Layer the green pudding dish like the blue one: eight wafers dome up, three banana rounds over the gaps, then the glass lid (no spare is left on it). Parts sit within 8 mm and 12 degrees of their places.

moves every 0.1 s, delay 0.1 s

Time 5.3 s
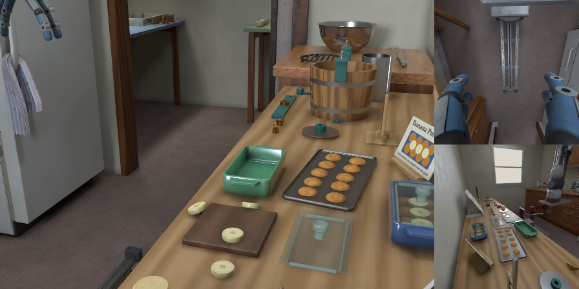C520 R389534535500600499405500531126t518426647i518574647m482574647r482426647e352424462

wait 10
B503500496
B512500487
B524500474
B537501460
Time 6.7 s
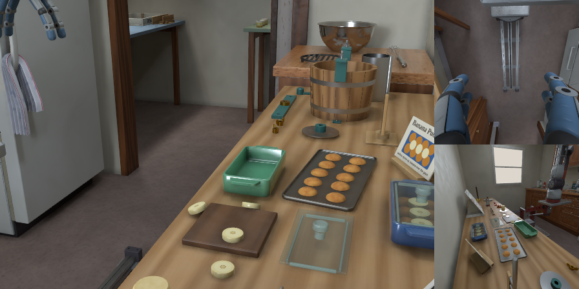C520 R392534536500600499406500533126t518426647i518574647m482574647r482426647e353424463

B547502447
B556504437
B562506430
B566510424
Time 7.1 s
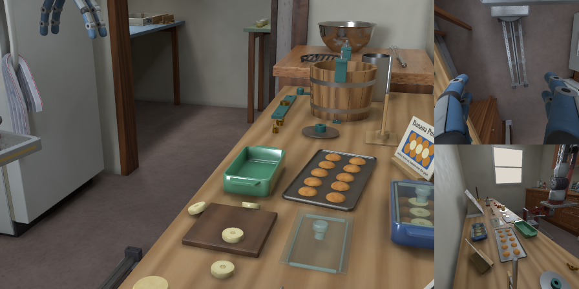C520 R418534544500600500412500547126t518426647i518574647m482574647r482426647e366424476

B567514421
B565517421
B560519424
B554521428
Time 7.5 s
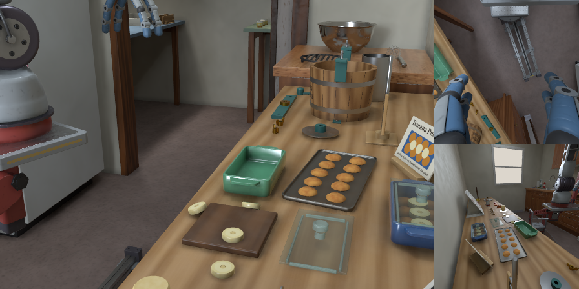C520 R451534550499600500424500565126t518426647i518574647m482574647r482426647e387424495

B546521436
B538519446
B528516457
B519512470
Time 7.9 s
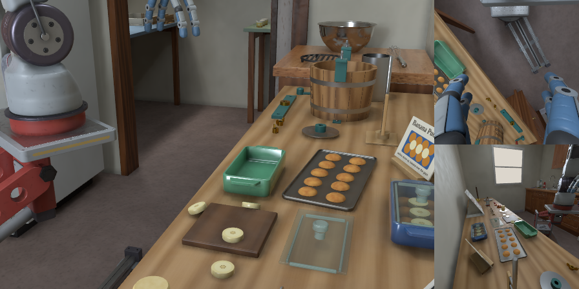C520 R474534549499600500436500577126t518426647i518574647m482574647r482426647e402424507

B509506484
hold
hold
hold
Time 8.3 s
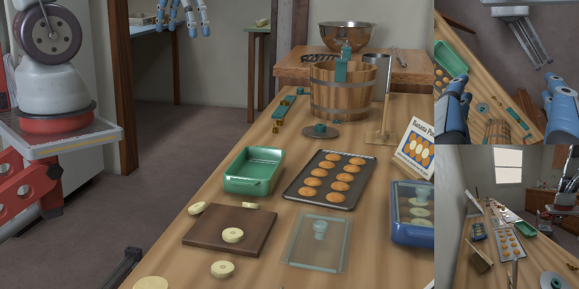C520 R478534548499600500439500580126t518426647i518574647m482574647r482426647e406424509

hold
R501500499
R507500492500503500500t500504500i500496500m500496500r500504500
R514500483500506500500t500507500i500493500m500493500r500507500
R522501473500510500500t500510500i500490500m500490500r500510500
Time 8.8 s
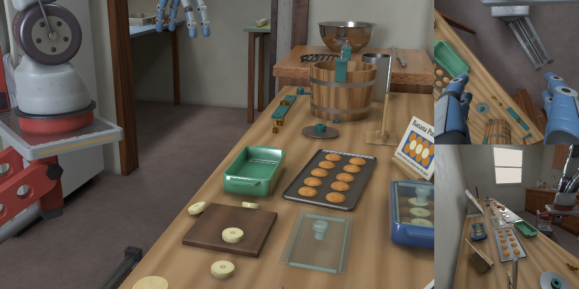C520 R479534547499600500440500580126t518427647i518573647m482573647r482427647e406424509

R529501465500513500500t500510500i500490500m500490500r500510500
R536501457500517500500t500509500i500490500m500490500r500510500
R541501451499519499500t500506500i500490500m500490500r500510500
R544501447499520499500t500505500i500489500m500489500r500511500
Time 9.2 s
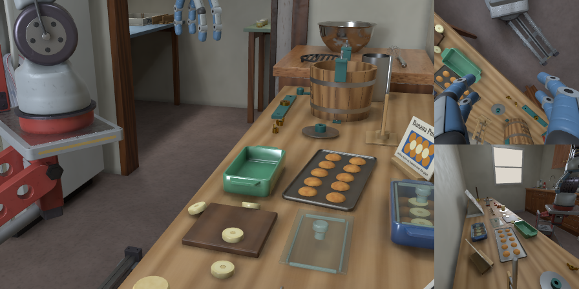C520 R490534534499600501455499589104t518440647i518560647m482560647r482440647e411424512

R545501445499520499500t500505500i500489500m500489500r500511500
R544500445499520500500t500507499i500489498m500489498r500511498
R544500446499520500500t500508500i500489494m500489494r500511494
R545501446499521499500t500508500i500489489m500489489r500511489
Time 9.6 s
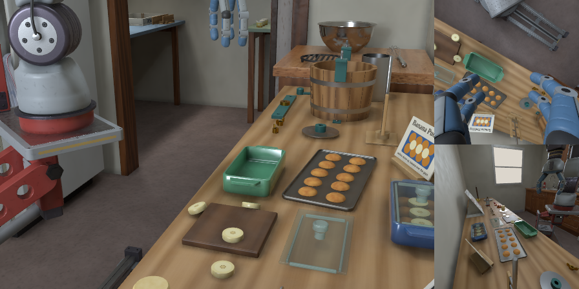C520 R507534512499600501481499598084t518447647i518547647m482547647r482453647e425425511

R545502446499521499500t500508497i500490486m500490486r500510486
R544501447499520499500t500509493i500490489m500490489r500510489
R541501450499518500500t500509490i500490494m500490494r500510494
R535501457499516500500t500509488i500490498m500490498r500510498
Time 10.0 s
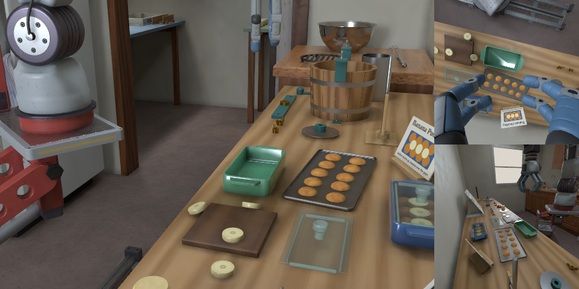C520 R525535491500600500510500600058t518458644i518532632m482532632r482468632e442429505

R530501464500514499500t500509491i500495500m500495500r500505500
R522500474500510499500t500509494i500495500m500495500r500505500
R515500482499507499500t500508498
R508500491t500508499
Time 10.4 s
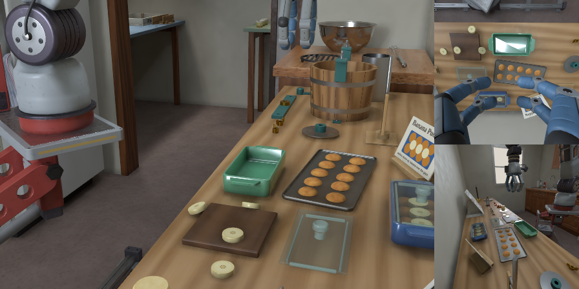C520 R537535475500600501529499596038t518470632i518524631m482524631r482476631e454435499

Rt500500499i500496499m500496499r500504499
R500500500500500500500t500503498i500490496m500490496r500510496
Rt500501500i500501500m500501500r500499500
Rt500503501i500503501m500503501r500497501
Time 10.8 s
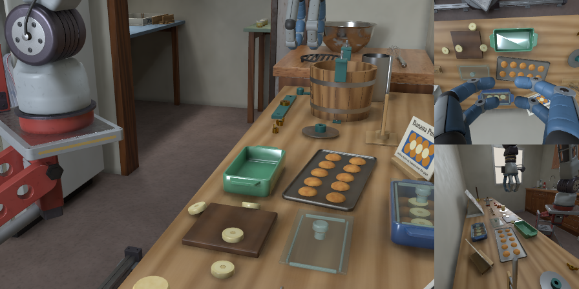C520 R539535473500600500532500595027t518475630i518518629m482518629r482482629e456436498

hold
hold
R500501500
R501505501e501505501
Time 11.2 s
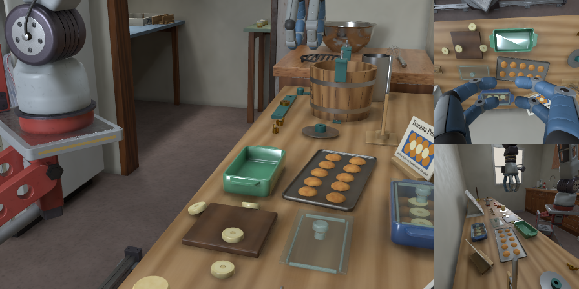C520 R539535473500600500532500595027t518478631i518521630m482521630r482479630e456436498

R501511501e502510502
R501518501e502516504
R500522500e503519504
R501527500e504521504
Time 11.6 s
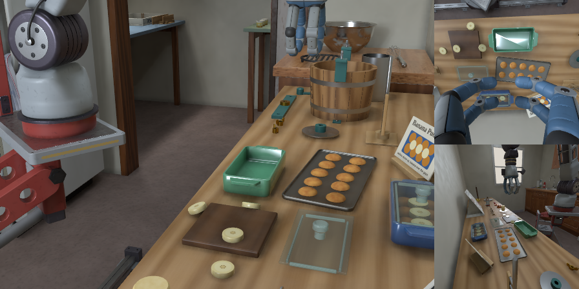C520 R540539474500600500532500595027t518478631i518521630m482521630r482479630e456439499

R500526500e504521503
R500523500e503520503
R500521500e502520503
R500522500e502520503
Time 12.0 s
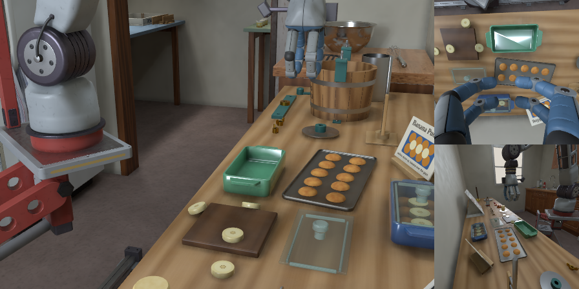C520 R540550474500600500532500595027t518478631i518521630m482521630r482479630e458447500

R500522500e501520503
R499521500e501520503
R500520499e501520503
R500522500e501521502
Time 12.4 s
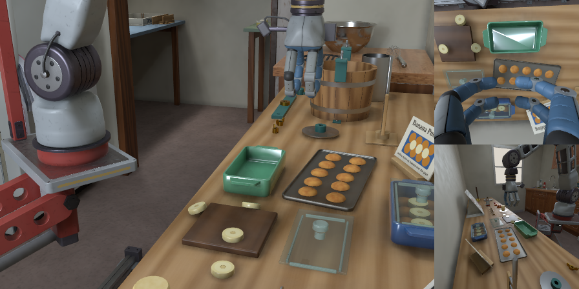C520 R540558474500600500532500595027t518478631i518521630m482521630r482479630e458455501

R500523500e501521502
R499521500e500521502
R499521499e500521502
R500522499e501522502
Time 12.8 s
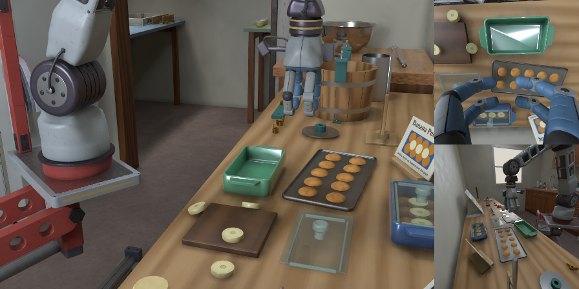C520 R540567474500600500532500595027t518478631i518521630m482521630r482479630e459464502

R500523500e501522501
R500522500e501522501
R499522500e500522501
R499522499e500522501
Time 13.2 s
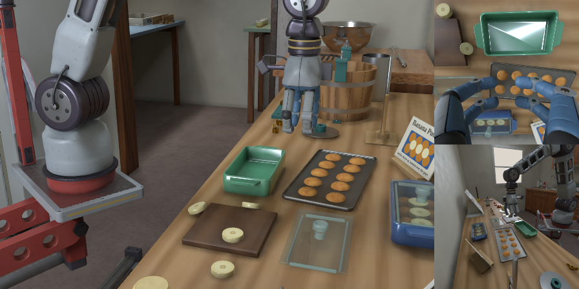C520 R539576473500600500532500595027t518478631i518521630m482521630r482479630e459473503

R499519499e499521501
R500514500e498519501
R500507500e499512501
hold
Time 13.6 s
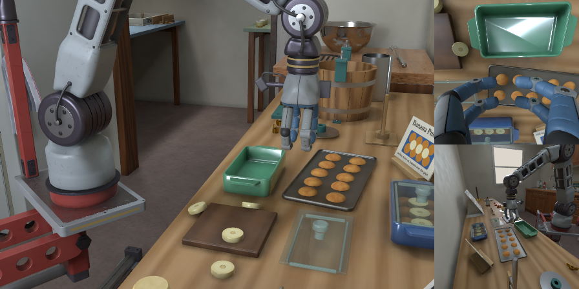C520 R539584473500600500532500595027t518478631i518521630m482521630r482479630e459481503

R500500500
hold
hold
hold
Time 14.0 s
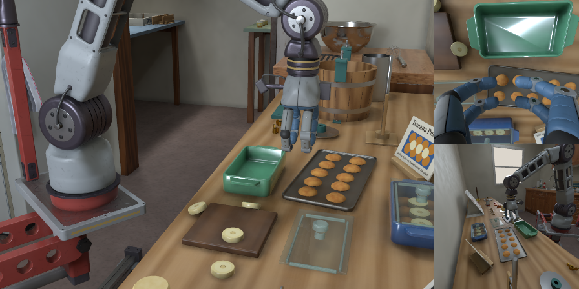C520 R539584473500600500532500595027t518478631i518521630m482521630r482479630e458482503

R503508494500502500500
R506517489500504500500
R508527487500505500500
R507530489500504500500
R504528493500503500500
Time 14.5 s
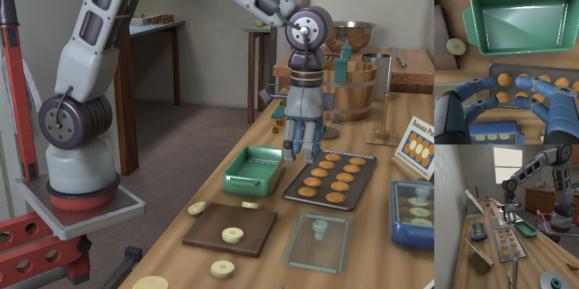C520 R541590470500600500536500593027t518478631i518521630m482521630r482479630e463484501

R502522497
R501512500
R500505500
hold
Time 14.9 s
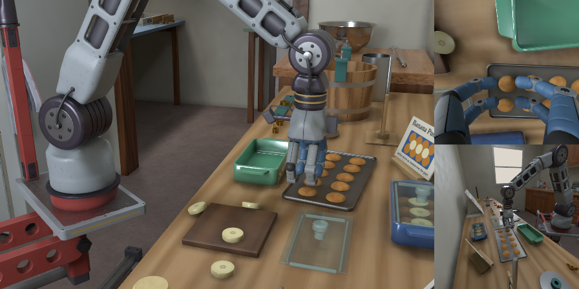C520 R542599468500600500538500592027t518478631i518521630m482521630r482479630e467487498

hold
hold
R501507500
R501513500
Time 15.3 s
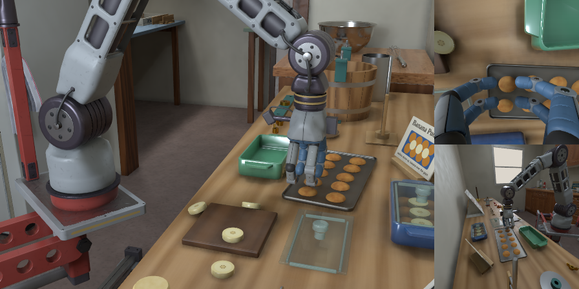C520 R542599468500600500538500592027t518478631i518521630m482521630r482479630e467487498

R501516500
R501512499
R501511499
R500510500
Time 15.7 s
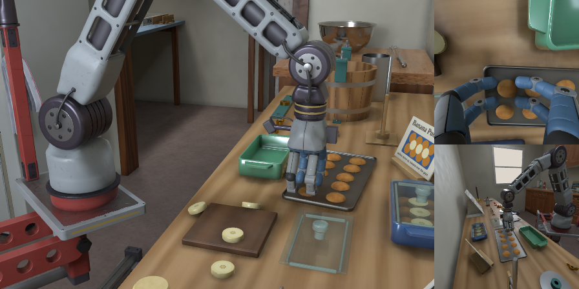C520 R543604468500600500538500592027t518478631i518521630m482521630r482479630e470489497

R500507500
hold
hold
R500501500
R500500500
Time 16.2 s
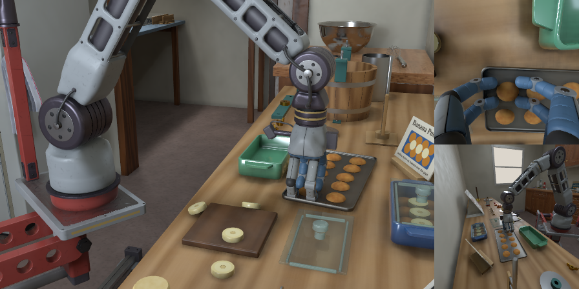C520 R543606468500600500538501592027t518479630i518521630m482521630r482479630e471489497

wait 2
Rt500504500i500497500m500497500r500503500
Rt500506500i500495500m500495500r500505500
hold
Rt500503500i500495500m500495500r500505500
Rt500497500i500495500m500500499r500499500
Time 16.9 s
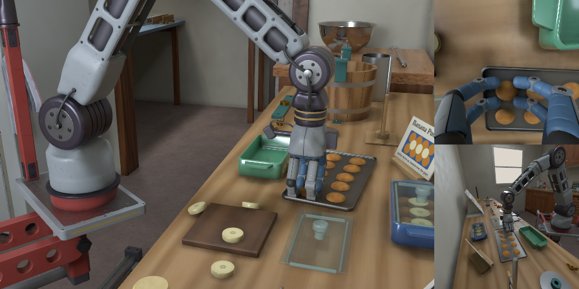C520 R543606468500600500538500592018t518483630i518517630m482518631r482482631e471489497

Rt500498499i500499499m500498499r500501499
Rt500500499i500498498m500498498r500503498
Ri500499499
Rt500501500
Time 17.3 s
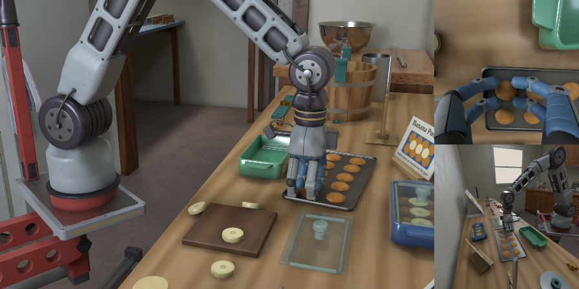C520 R543606468500600500538500592018t518482630i518516630m482517630r482482631e471489497

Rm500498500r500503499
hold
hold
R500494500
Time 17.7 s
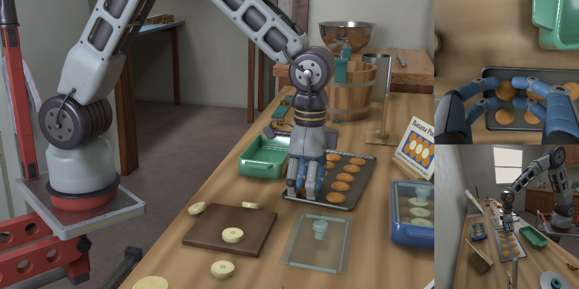C520 R543606468500600500538500592017t518482630i518516630m482517630r482482631e471489497

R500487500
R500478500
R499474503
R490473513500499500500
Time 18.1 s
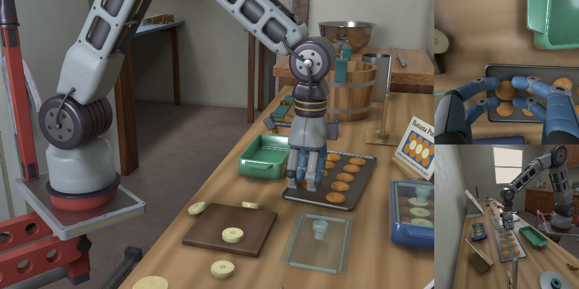C520 R543600468500600500538500592017t518482630i518516630m482517631r482482631e469488498

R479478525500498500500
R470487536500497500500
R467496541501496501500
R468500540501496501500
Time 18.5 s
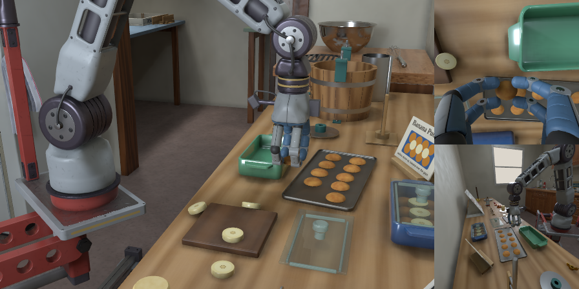C520 R534593479500600500536500593017t518482630i518516630m482517631r482482631e459482504

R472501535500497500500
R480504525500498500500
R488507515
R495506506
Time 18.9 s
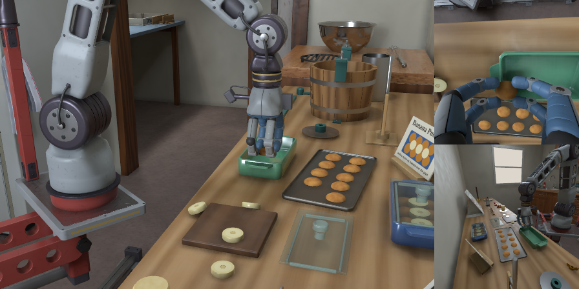C520 R524594491500600500532500595017t518482630i518516630m482517631r482482631e448478510

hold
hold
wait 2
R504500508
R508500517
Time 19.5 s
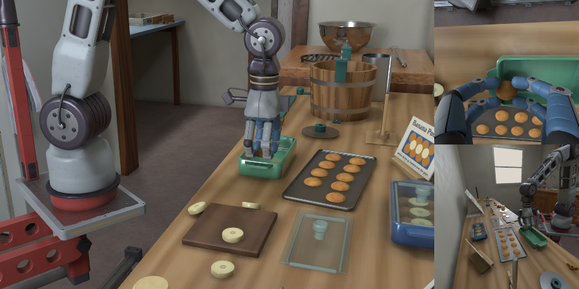C520 R523595492500600500532500595017t518482630i518516630m482517631r482482631e448478510

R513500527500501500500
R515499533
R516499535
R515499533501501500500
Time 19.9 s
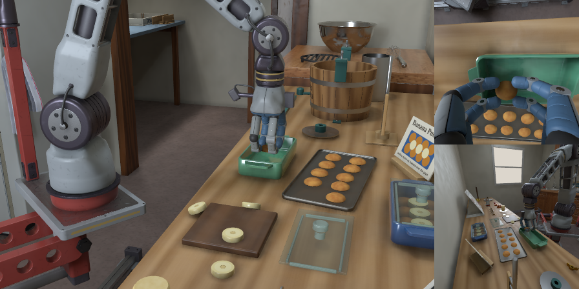C520 R528595502500600500533500594017t518482630i518516630m482517631r482482631e451478513

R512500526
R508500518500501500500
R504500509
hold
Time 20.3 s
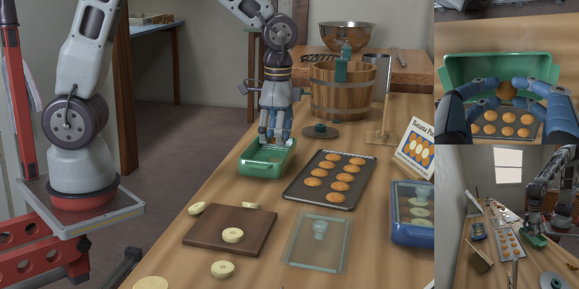C520 R533595512499600500534500594017t518482630i518516630m482517631r482482631e454479516

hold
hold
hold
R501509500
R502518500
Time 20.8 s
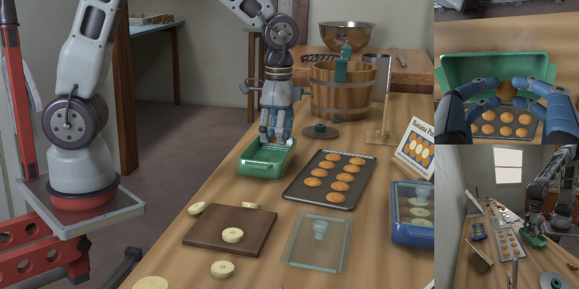C520 R533595513500600500534500594017t518482630i518516630m482517631r482482631e455479516

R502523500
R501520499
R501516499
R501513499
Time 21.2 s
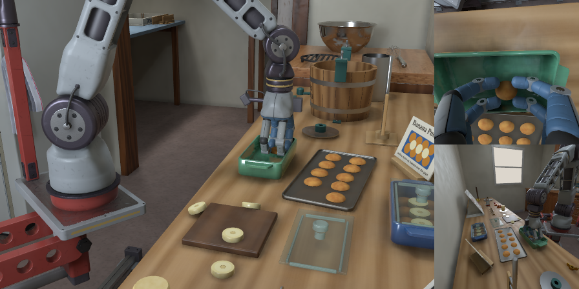C520 R534602513500600500534500594017t518482630i518516630m482517631r482482631e459481516

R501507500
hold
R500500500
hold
